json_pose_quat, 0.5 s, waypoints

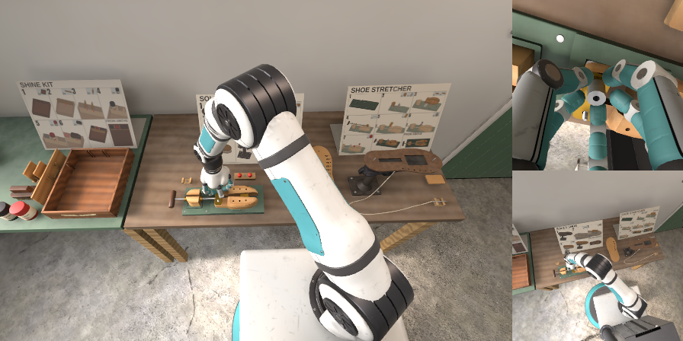R 475 318 65, 0 0 -100, -59 -80 0, 26, tips 0 -21 147, 20 -6 147, 12 17 147, -12 17 147, -20 -7 147. Base. Camera 12 187 917, 54 -2 -84, -3 -100 0
{"arm": {"position": [0.475, 0.318, 0.065], "rotation": [0.002, 0.950, -0.313, 0.000], "gripper": 0.026, "thumb": [0.000, -0.021, 0.147], "index": [0.020, -0.006, 0.147], "middle": [0.012, 0.017, 0.147], "ring": [-0.012, 0.017, 0.147], "little": [-0.020, -0.007, 0.147]}, "base": [0.000, 0.000, 0.000]}

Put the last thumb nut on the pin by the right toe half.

{"arm": {"position": [0.482, 0.284, 0.124], "rotation": [0.002, 0.966, -0.259, 0.001], "gripper": 0.029, "thumb": [0.000, -0.022, 0.147], "index": [0.021, -0.007, 0.147], "middle": [0.013, 0.018, 0.147], "ring": [-0.013, 0.018, 0.147], "little": [-0.021, -0.007, 0.147]}}
